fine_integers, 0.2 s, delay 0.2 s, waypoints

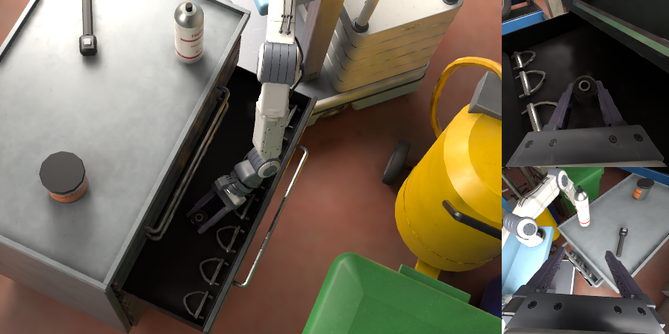R 618 -11 535, -12 73 -67, 99 0 -17, 80. L 666 654 20, 79 22 -57, 27 -96 0, 40. Camera 857 1172 1999, -18 -29 -94, -93 35 7
61784,-1118,53465,-17475,-16224,-5858,8000,66633,65415,1993,-26573,-3587,-13837,4019

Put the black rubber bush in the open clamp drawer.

61777,-1088,53458,-17474,-16224,-5858,8000,66541,65425,1903,-26588,-3603,-13829,6018
